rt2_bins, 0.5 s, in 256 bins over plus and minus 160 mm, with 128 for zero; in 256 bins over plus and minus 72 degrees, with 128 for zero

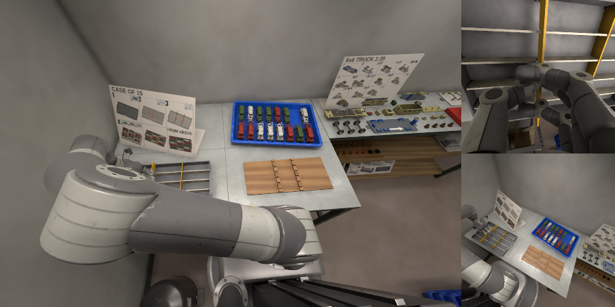R 324 488 66, -1 -20 -98, -1 -98 20, 0, tips 0 -8 174, 30 -19 145, 0 14 177, -30 -20 145. Base. Head -5 57. Camera 9 151 770, 54 -4 -84, -8 -100 0

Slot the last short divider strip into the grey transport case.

0 127 128 108 128 128 128 255 128 128 128 128 128 128 128 128 128 128 128 128 128 128 128 128 128
